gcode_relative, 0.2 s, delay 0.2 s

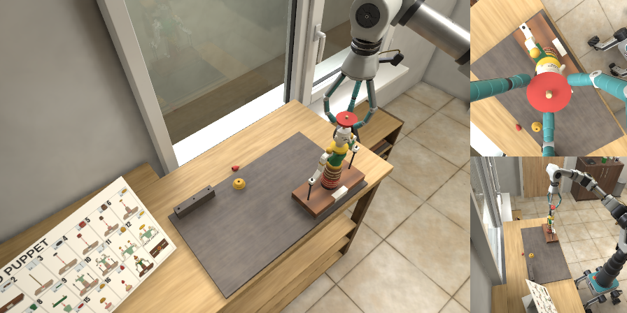R 517 -454 352, -1 0 -100, -33 94 1, 51, tips 0 -32 199, 28 17 199, -28 16 199. Base. Camera 232 157 950, 51 -40 -76, -68 -73 -7

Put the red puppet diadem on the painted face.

G91 G1 X0.0 Y0.4 Z-5.3 A0.0 B0.0 C0.0 S36.8
